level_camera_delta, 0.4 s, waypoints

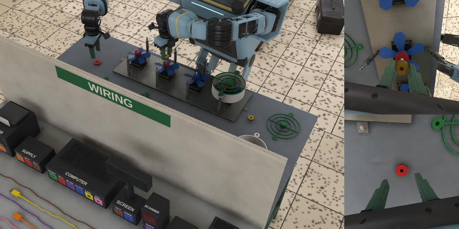R -368 1374 1718, 0 100 0, -26 0 -97, 54. L -12 1305 1610, 0 100 0, 74 0 67, 27. Base. Camera 1445, 1 73 69, 100 -1 0

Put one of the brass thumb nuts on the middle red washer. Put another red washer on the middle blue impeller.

R500500500 L500519500500500500490 B500500500
